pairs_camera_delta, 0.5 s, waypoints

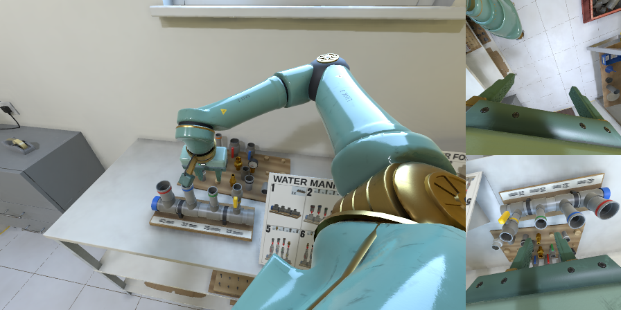R -69 64 544, 3 58 82, -100 -5 8, 44. L -522 334 -223, 0 77 64, -70 46 -55, 110. Base. Head -46 40. Camera 642, 0 -77 -64

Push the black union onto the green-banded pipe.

R: position x=+0 y=+0 z=-1 rotation rx=-0.3 ry=-0.2 rz=-0.1 | L: position x=+0 y=+1 z=-1 rotation rx=+0.2 ry=+0.0 rz=+0.0 | base forward=+42 left=+22 turn_left=+4.4
